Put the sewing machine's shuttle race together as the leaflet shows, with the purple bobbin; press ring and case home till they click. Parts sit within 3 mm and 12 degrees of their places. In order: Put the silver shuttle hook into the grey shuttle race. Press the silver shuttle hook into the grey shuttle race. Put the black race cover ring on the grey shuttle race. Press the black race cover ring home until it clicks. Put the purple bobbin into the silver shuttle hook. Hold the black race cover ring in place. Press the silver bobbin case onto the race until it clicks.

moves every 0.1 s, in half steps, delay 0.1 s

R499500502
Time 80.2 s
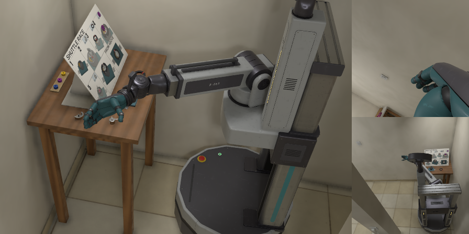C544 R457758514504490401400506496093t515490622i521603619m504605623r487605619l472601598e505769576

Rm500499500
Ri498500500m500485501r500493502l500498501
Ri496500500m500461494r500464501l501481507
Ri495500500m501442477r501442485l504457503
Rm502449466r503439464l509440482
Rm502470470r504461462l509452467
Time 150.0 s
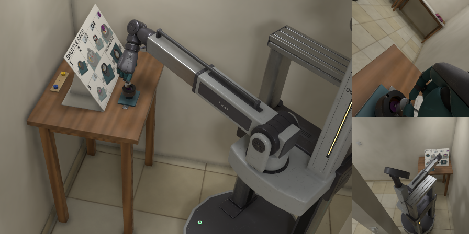C544 R467815631487599498483496402000t518535605i520559604m507533570r492528564l483531557e492768642

Re500496500
Re500498500
Re500494500
Re500496500
Re500494500
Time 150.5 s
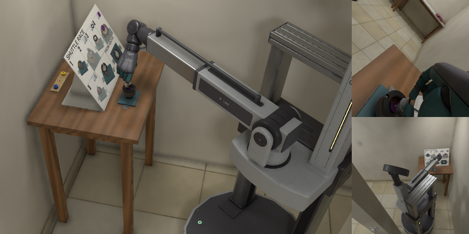C544 R467814631487599498483496402000t518535605i520559604m507533570r492528564l483531557e492767642

Re501496502
Re499494503
R501500497e500496500
Re500494500
Re498494501
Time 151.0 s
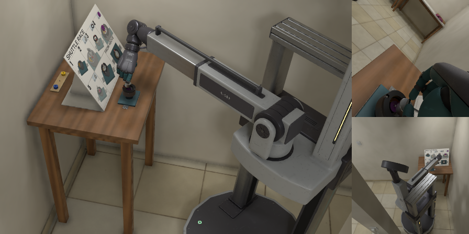C544 R467815631487599498483496402000t518535605i520559604m507533570r492528564l483531557e492766642

Re500494500
Re500494500
Re500494500
R500498496e500494500
Re501492502
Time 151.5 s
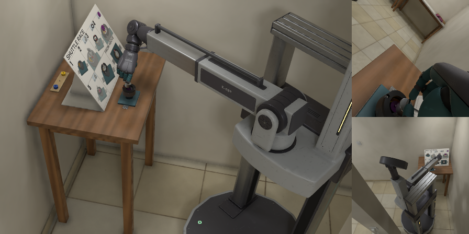C544 R467815631487599498483496402000t518535605i520559604m507533570r492528564l483531557e492764642

Re501494502
Re501494502
Re501494502
R501496497
Re501494502
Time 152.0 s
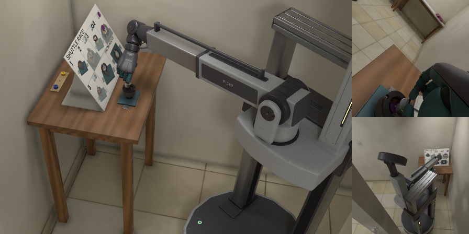C544 R467815631487599498483496402000t518535605i520559604m507533570r492528564l483531557e492763642

hold
Re500496500
hold
hold
hold
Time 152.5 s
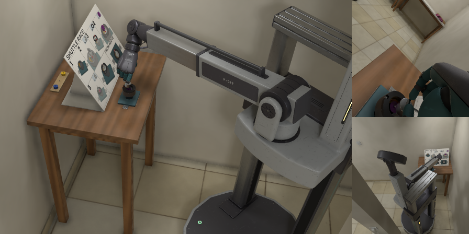C544 R467814631487599498483496402000t518535605i520559604m507533570r492528564l483531557e492763642

hold
R501500497498502492500
R500502496496506484500
R497506495493508479500
R497506495492508477500
R498506496492508477500
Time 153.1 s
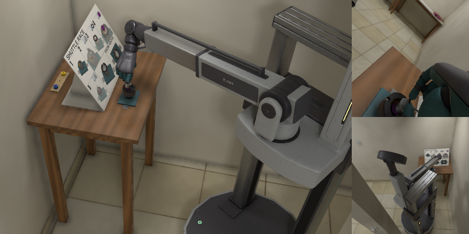C544 R467815630496600495479495402000t518535605i520559604m507533570r492528564l483531557e489764643

R500504496494508480500
R500502496
hold
hold
R501498497502500499500
R498502496501500497500
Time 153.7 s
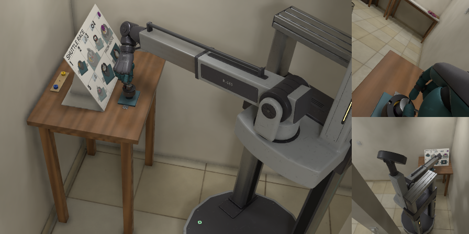C544 R467817630509599491473494404000t518535605i520559604m507533570r492528564l483531557e485766644

R496504497500500496500
R498506496500500496500
R501506497
R501508497
R499508498
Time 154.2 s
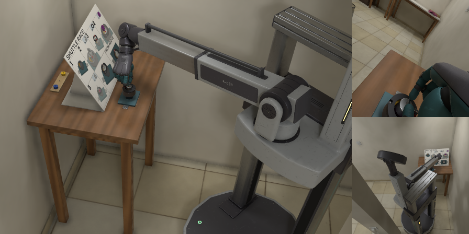C544 R467818630512599491473494404000t518535605i520559604m507533570r492528564l483531557e483768644

R501498497
R501498497
hold
hold
hold
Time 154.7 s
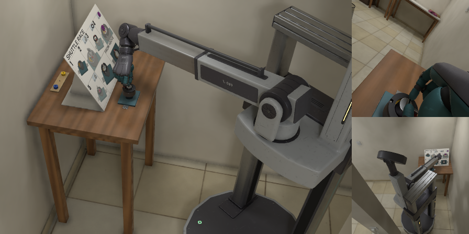C544 R467819630512599491473494404000t518535605i520559604m507533570r492528564l483531557e483768644

hold
hold
R499498498501500502500
R497496499500502504500
R499498498
R501504497
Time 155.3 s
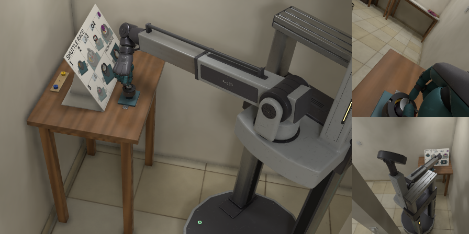C544 R467818630510599491473494404000t518535605i520559604m507533570r492528564l483531557e484768644

R501508497
R499510498t501508496i501491494
R499508498
R499506498
R501504497
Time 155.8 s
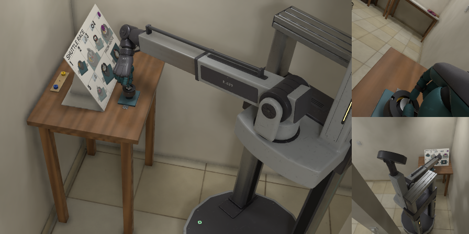C544 R467821630510599491472494404000t518535605i519559604m507533570r492528564l483531557e484770645

hold
hold
hold
R499504498
R499508498
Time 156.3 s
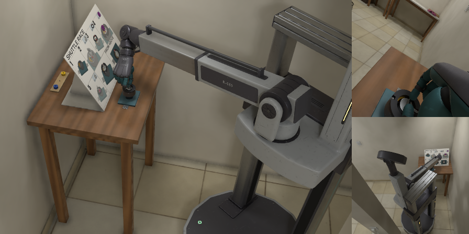C544 R467821630510599491473494404000t518535605i519559604m507533570r492528564l483531557e484770645

R501512497
R501514497
hold
R499512498
R499512498
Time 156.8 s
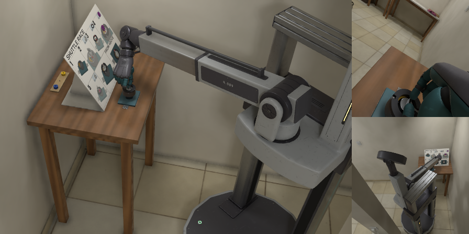C544 R467822630509599491473494404000t518536604i519560603m507533570r492528564l483531557e484771645

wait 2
R499506498t500505498i501494497r500500499l501500500
R499510498t500501500i500499500r500500499l501500500
Rt500499500i500501500r500500501l500500501
R501508497r499500500l500500501
R503494496501502502500t500498500i500502501r499500500l500500501
R508474494505502504500t500498500r500500499l501500500
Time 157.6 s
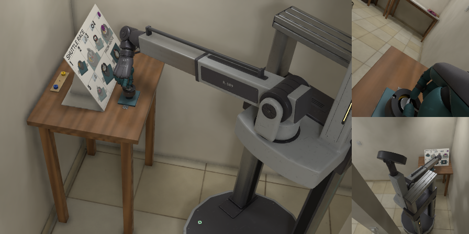C544 R467822630509599491473494404000t518535603i519560602m507533570r492528565l483531557e484771644

R519452485508500511500t500496501i499504502m500500503r500500502l500500502
R531436477514500518500t500497500m500502505r500500505
R537432471516500521500t499498500i499503501m500502507r500502509l500500508
R535436472516500521500m500502511l501500508
R526450477511500517500r499502507l500501509
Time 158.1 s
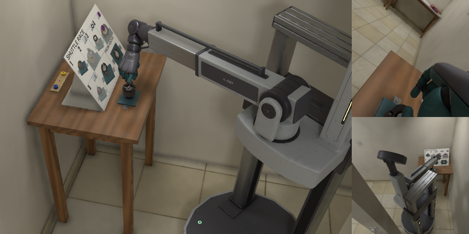C544 R473809625495600501472500404004t518531604i518565605m507534576r492529572l482531562e499755633

R517464484508500511500m500501504r499501503l500502506
R509484491m500501503r500501503
R503494496m500501503r500501501
Rl500500502
Rm499501502
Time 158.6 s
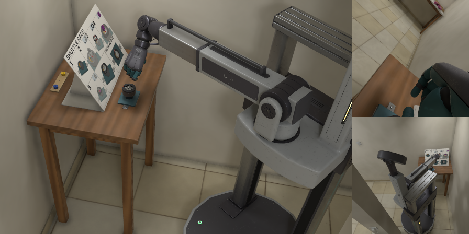C544 R476802623488599507472503404005t517531604i518565605m507535584r491531578l482532569e504750629

Rl500500501
hold
Rm500500501
hold
hold
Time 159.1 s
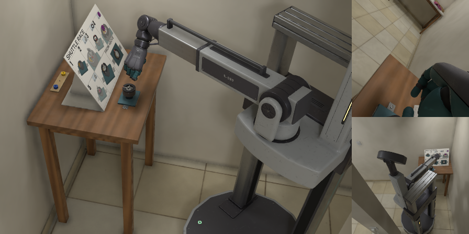C544 R476802623488599506472503404005t517531604i518565605m506536586r491532578l482532570e504750630

hold
hold
hold
hold
hold
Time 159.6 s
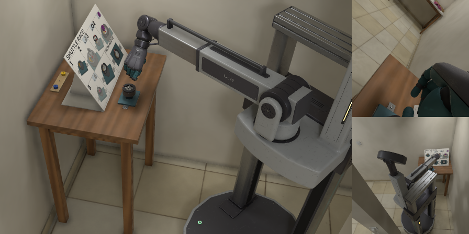C544 R476802623489599506472503404005t517531604i518565605m506536587r491532578l482532570e504750630

done
